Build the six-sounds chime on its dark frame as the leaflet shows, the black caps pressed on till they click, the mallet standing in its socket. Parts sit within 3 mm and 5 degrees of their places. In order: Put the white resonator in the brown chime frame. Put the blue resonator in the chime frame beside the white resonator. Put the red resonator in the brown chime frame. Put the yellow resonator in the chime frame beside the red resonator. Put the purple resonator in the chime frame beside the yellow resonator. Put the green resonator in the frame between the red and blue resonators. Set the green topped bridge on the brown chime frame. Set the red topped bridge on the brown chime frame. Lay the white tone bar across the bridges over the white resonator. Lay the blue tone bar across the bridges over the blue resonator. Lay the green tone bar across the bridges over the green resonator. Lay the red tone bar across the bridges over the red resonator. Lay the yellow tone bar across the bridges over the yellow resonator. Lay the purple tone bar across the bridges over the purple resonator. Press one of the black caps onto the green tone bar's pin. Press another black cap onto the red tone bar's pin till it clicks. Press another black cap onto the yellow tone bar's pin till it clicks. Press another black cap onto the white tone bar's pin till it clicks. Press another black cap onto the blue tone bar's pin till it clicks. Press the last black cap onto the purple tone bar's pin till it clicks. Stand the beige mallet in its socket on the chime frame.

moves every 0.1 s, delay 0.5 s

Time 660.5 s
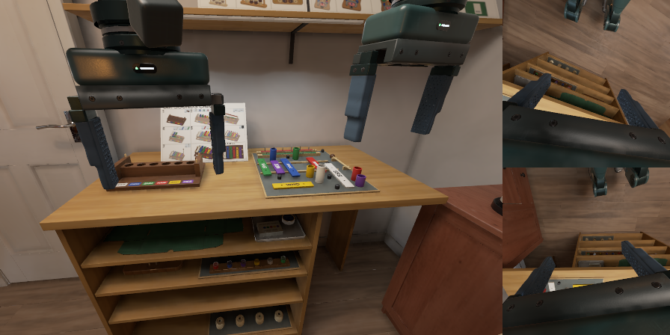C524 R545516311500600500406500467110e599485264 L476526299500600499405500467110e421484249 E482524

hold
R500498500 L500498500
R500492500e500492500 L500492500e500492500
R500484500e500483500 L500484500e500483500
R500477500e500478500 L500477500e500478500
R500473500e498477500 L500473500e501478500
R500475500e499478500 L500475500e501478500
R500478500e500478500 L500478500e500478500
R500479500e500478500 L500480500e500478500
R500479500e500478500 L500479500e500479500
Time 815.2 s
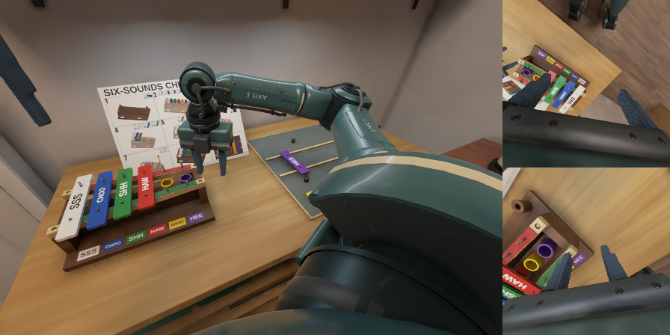C538 R477579343499600499599501489047e548539348 L441519278501600500434500425110e418478208 E452538

R555509507500519500500
R555510507500519499500e541498462
R554511507500519499500e534499461
R554512508500519499500e531499460
R554514507500519499500
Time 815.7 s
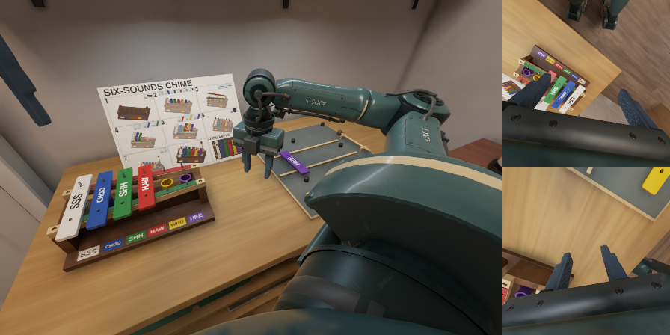C538 R506583347499600500589501454047e577539337 L441519278501600500434500425110e418478208 E452538

R553516507500519499500
R551519507500518499500
R546522506500516499500
R532523504500511500500e508500481
R518521502501506500500e504502490
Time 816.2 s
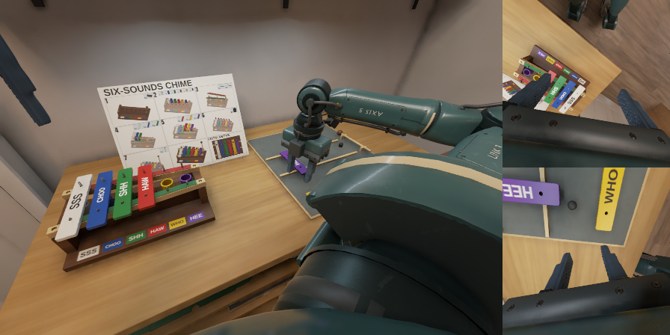C538 R535589352500600500568500426047e599537316 L441519278501600500434500425110e418478208 E452538

R507512501
R502504500500501499500
hold
hold
R500503500
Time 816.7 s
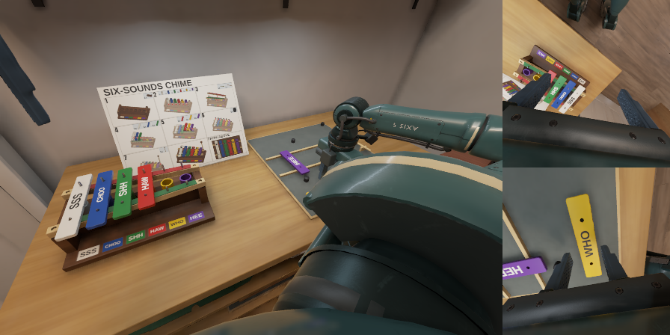C538 R557599355500600500545500411047e607535300 L441519278501600500434500424110e418478208 E452538

R501507500500500501500
R501509500
R501508500
hold
hold
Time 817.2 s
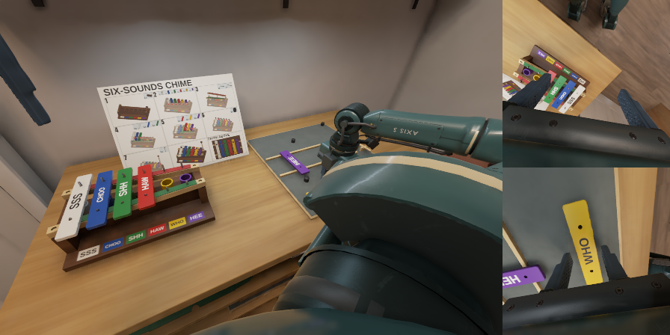C538 R558602355500600500544500410047e607535300 L441519278501600500434500425110e418478208 E452538

R499500500500500500478
hold
hold
hold
hold
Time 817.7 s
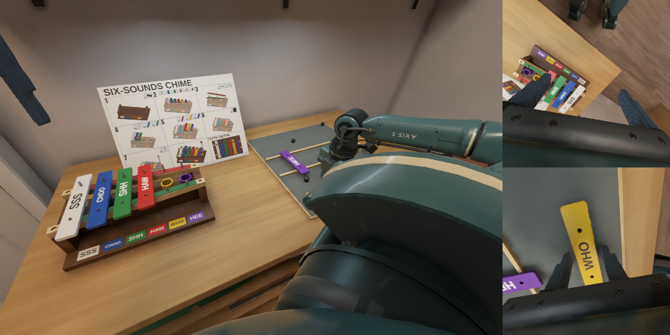C538 R558605355500600500544500410047e607535300 L441519278501600500434500425110e418478208 E452538

hold
R498491499500499500500
R492482499500497500500
R479477498500492500500
R466475497500487500500e493504518
R457477496500483500500e488506527
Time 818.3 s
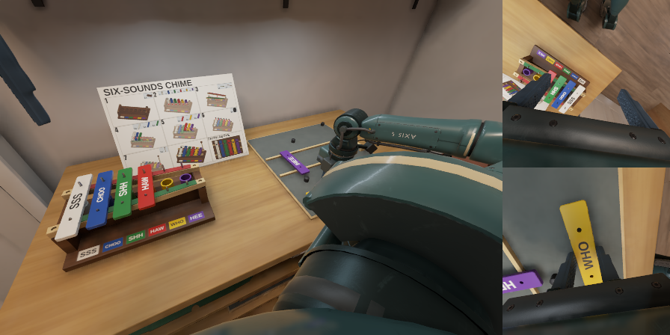C538 R558605355500600500544500410033e607535300 L441519278501600500434500425110e418478208 E452538

R452479496500482500500e485505532
R451482495500481500500e479502536
R451484495500481500500e477504537
R452486495500482501500
R451486496500482501500
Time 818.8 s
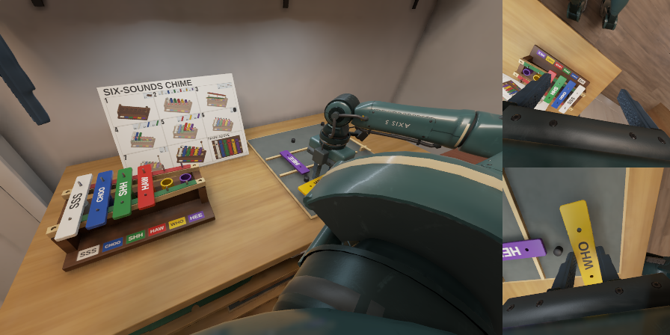C538 R548595354500600500556500417033e606535304 L441519278501600500434500425110e418478208 E452538

R452487495500481500500
R452487495500481500500
R452489495500481501500
R451489495500481501500
R451490495500482500500
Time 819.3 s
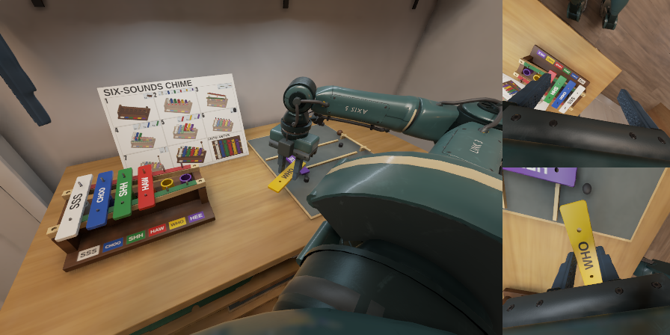C538 R522586351500600500581501441033e594538322 L441519278501600500434500425110e418478208 E452538

R452490495500482500500
R452491495500481501500
R452491495500481501500
R452492495500482500500e451495511
R452493495500482500500e452494508
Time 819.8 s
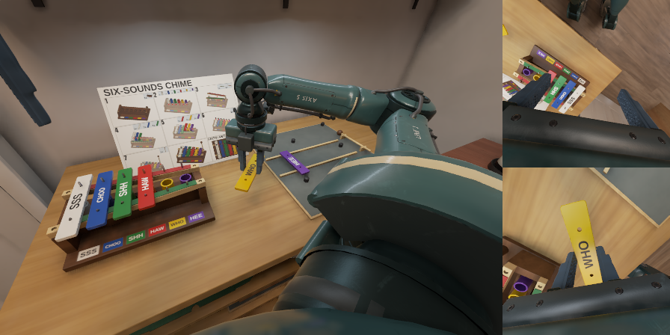C538 R497580347499600500596500473033e573539339 L441519278501600500434500425110e418478208 E452538

R452494495500481501500e453494504 Le500501500
R452495494500481501500
R454497495500482500500
R457499495500484500500
R468505497500488501500
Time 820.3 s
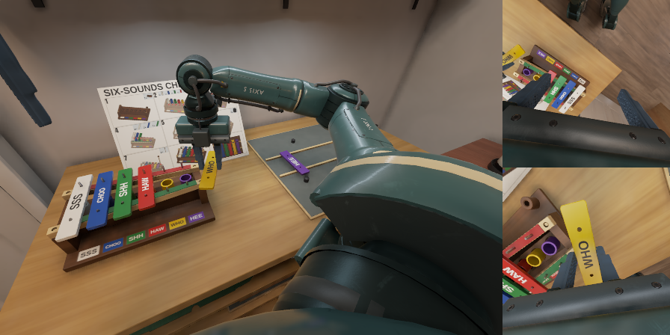C538 R471576344500600499600500507033e547539349 L441519278501600500434500425110e418478208 E452538

R480509498501492501500
R491508499500496501500
hold
R500500500500500500500
hold
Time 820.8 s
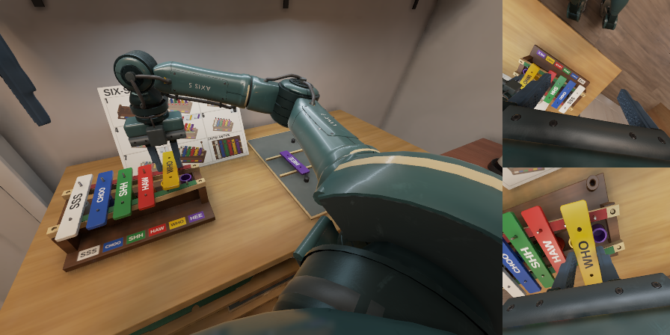C538 R447574341500600498592501538033e522536348 L441519278501600500434500425110e418478208 E452538

hold
R501502501
R501504501
R501506501
R500506500
R500505500
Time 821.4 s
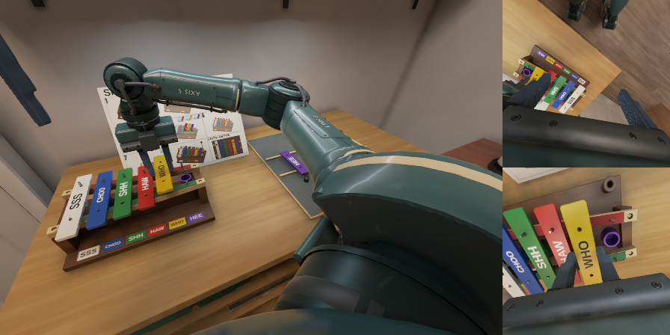C538 R443577341500600498590501543033e517537347 L441519278501600500434500425110e418478208 E452538

R500505500
R501506500
R501506500
R500505500
R499505500
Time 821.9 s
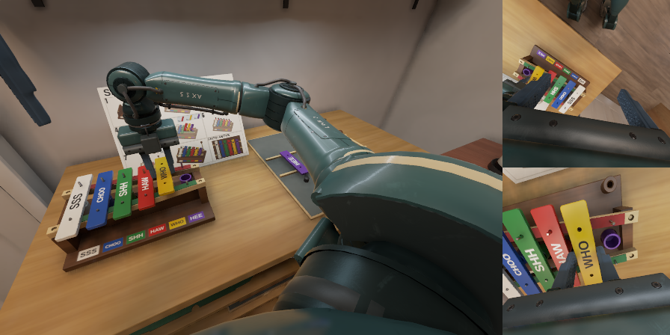C538 R444579341500600499590501543033e517538347 L441519278501600500434500425110e418478208 E452538

R500505500
hold
R500501500500500499500
hold
hold
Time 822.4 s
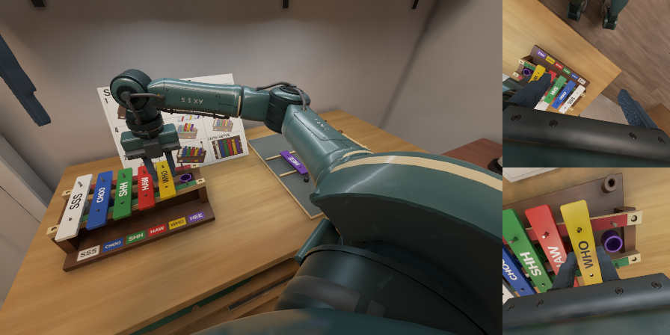C538 R444582341500600498590501543033e518539348 L441519278501600500434500425110e418478208 E452538

R500501500500500500510
R500501500500500500504
hold
hold
hold
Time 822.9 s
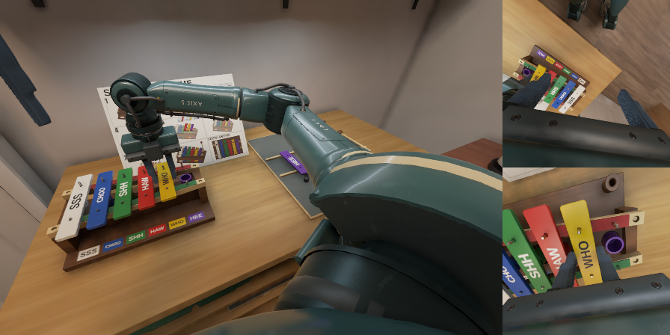C538 R444583341500600499590500543033e517540348 L441519278501600500434500425110e418478208 E452538

hold
R502491501
R506483503500500500510
R520484509
R536492517
R546498522
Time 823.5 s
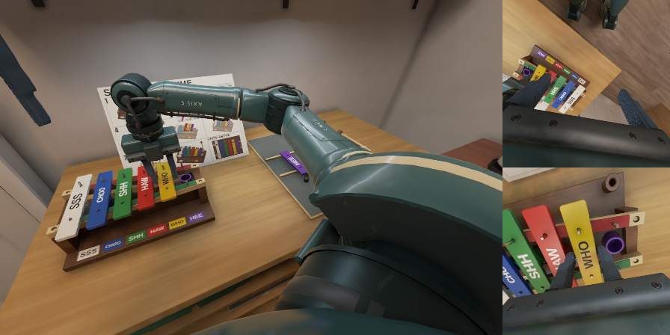C538 R444583341500600499590500543037e517540348 L441519278501600500434500425110e418478208 E452538

R548501523
R549503523
R549505524
R549506524
R549506524500499500500
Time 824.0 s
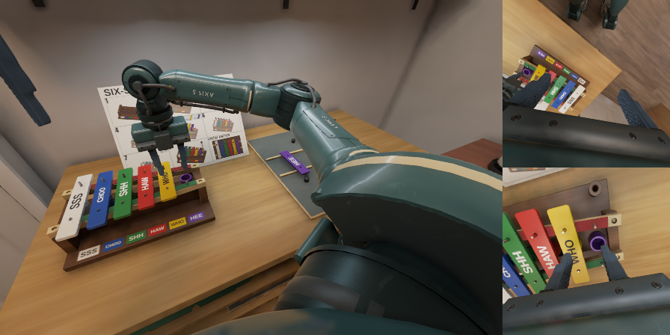C538 R450578344500600499590500543047e525538349 L441519278501600500434500425110e418478208 E452538

R549507524
R549508523
R549509523500500499500
R549510524
R549511524
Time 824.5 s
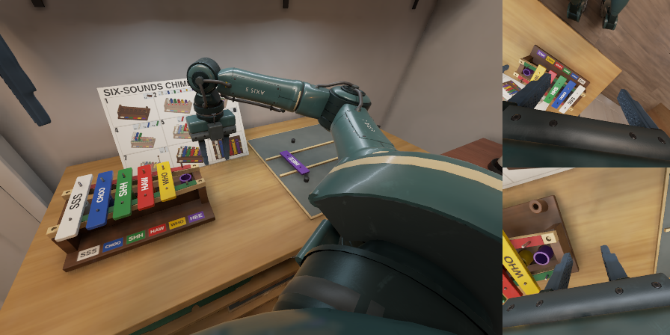C538 R477580358500600499590501543047e550540348 L441519278501600500434500425110e418478208 E452538

R549512523
R547514522
R547516522
R545518521
R540520520
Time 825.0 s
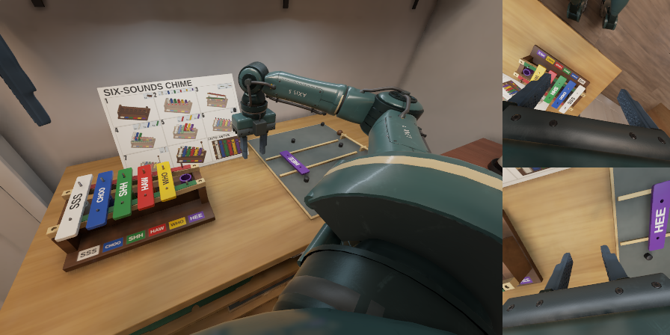C538 R503584371500600499590501544047e571540341 L441519278501600500434500425110e418478208 E452538

R528521514501499500500
R516520507
R507512503
hold
hold
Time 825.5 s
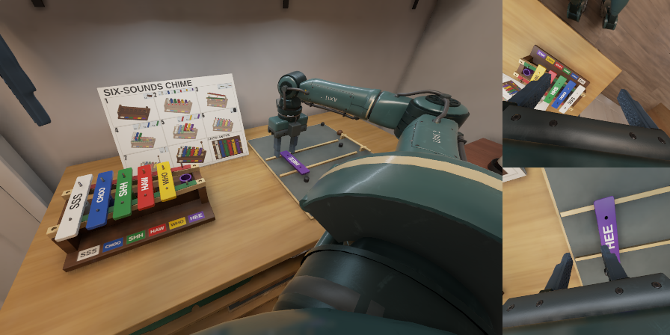C538 R528592384500600499590500544047e583539333 L441519278501600500434500425110e418478208 E452538

hold
hold
R498505500
R498510501
R499512501
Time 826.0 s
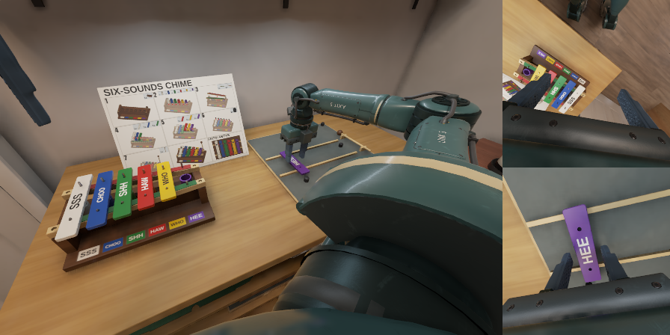C538 R537600388500600500590500545047e585539331 L441519278501600500434500425110e418478208 E452538

R500511500
hold
R500502500
hold
R500500500500500499477
hold
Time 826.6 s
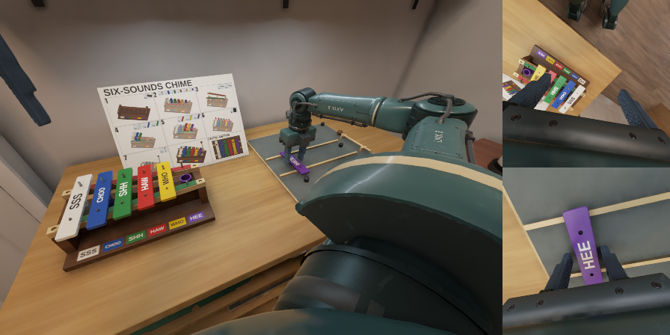C538 R536603388500600500590500545047e585539331 L441519278501600500434500425110e418478208 E452538

hold
hold
hold
hold
hold
hold
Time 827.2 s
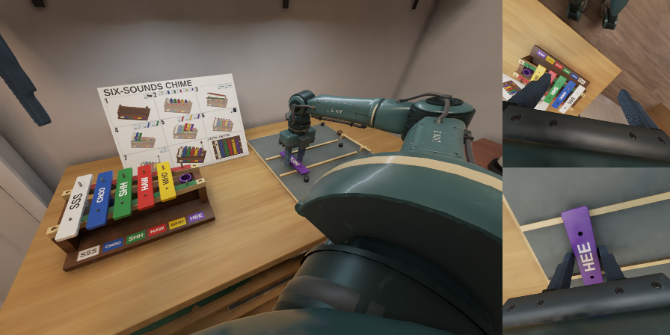C538 R536605388501600500590499544038e584539332 L441519278501600500434500425110e418478208 E452538

R497492499
R492483496
R480476490
R468475485
R459477481
R456479479
R454481477
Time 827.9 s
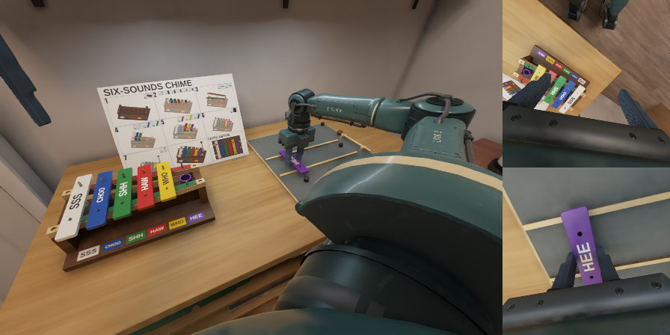C538 R535602388501600500590499545033e584539332 L441519278501600500434500425110e418478208 E452538

R453482477499501501500e477500515 Le500500499
R453483477e473498516
R453484478e470499517
R453486477500500500500e467500516
R452486477e464499516
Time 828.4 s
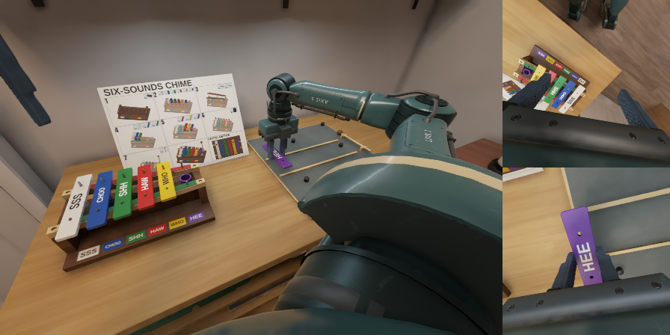C538 R517590378501600500590499545033e579540335 L441519278501600500434500425110e418478208 E452538

R452487476e461497514
R452488476e459497511
R452490477e458495509
R452491477500501500500
R453492477
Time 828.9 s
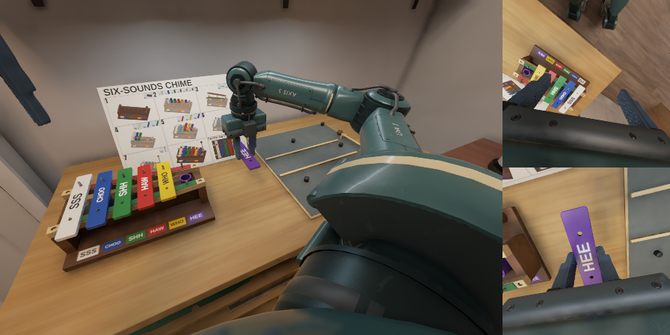C538 R492582365500600500590500544033e564540344 L441519278501600500434500425110e418478208 E452538

R456495478
R467502484
R479507490
R491506496
hold
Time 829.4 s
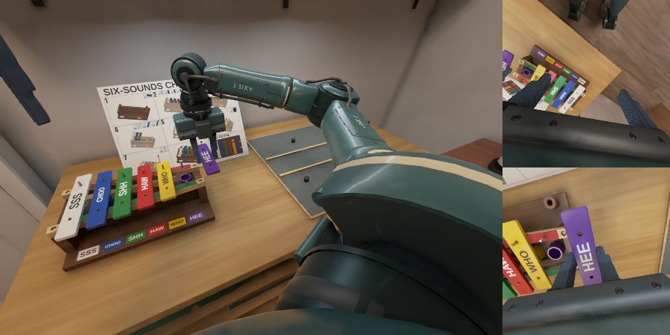C538 R467576352501600500590499543033e542537349 L441519278501600500434500425110e418478208 E452538

R500500500
hold
hold
R501502500
R501504500499500500500
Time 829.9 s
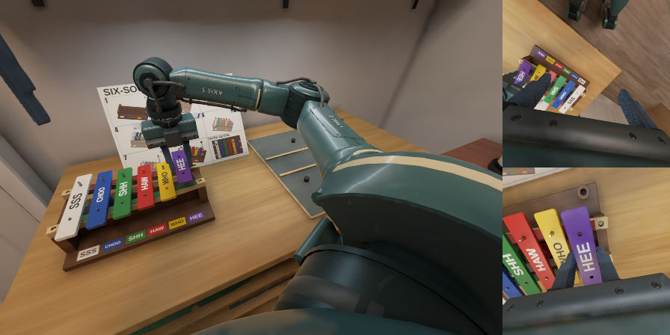C538 R454578346501600499590500543033e527538349 L441519278501600500434500425110e418478208 E452538

R501506500
R501506501
R500506500
R500505500
R500505500
R500505500
R500506500
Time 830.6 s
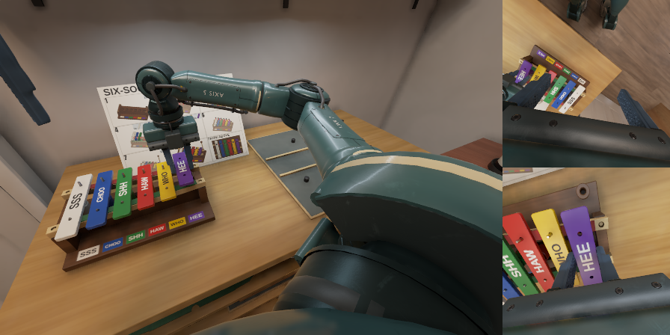C538 R454580346501600499590500543033e528538349 L441519278501600500434500425110e418478208 E452538

R500506500
R500506500
R500505500
hold
hold
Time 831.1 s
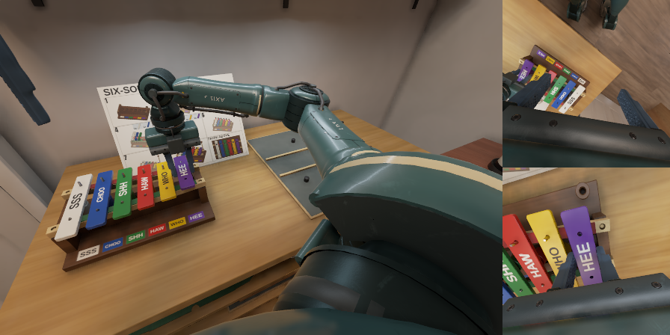C538 R454583346501600499590500543033e528540349 L441519278501600500434500425110e418478208 E452538

R500501500500500500510
R500501500500500500505
hold
hold
hold
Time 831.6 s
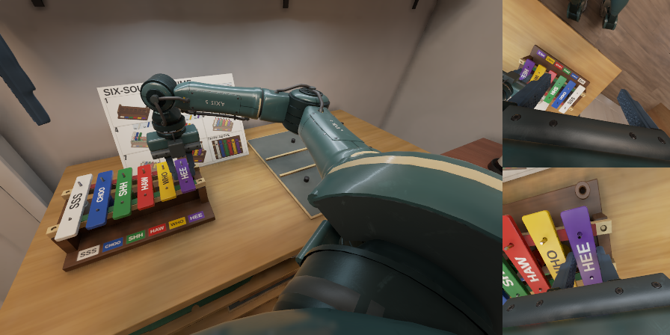C538 R454585346500600499590500543033e528541349 L441519278501600500434500425110e418478208 E452538

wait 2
R500490500
R503481500500500500494
R517479503
R534484507
R547491510
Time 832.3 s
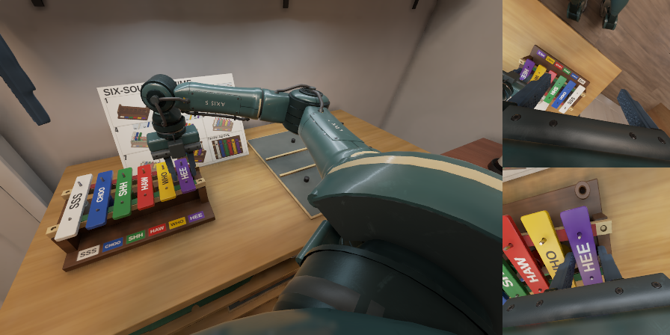C538 R454585346500600499590500543038e528541349 L441519278501600500434500425110e418478208 E452538

R552498511
R554504511
R554506511
R554508511
R553510510
